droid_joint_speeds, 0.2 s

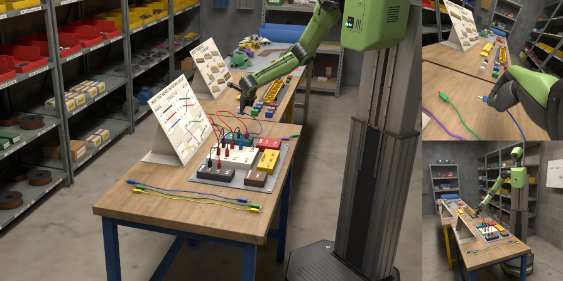R joints -16 38 85 -98 148, 223 -542 903, 6 -30 -95, -79 -60 13, 0, tips 15 40 123, 17 53 123, 7 45 63, -10 43 56. Torso joints 912. Base. Camera 1426 1256 1676, -46 -80 -40, -87 49 1

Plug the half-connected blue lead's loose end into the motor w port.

[0.07, -0.14, -0.32, 0.26, -0.01, 1.00, 0.000, 0.000, 0.000, 0.000, 0.000, 0.000, 0.000, 0.000, 0.000, 0.000, 0.000, 0.000, 0.000, 0.000, 0.000, 0.00]
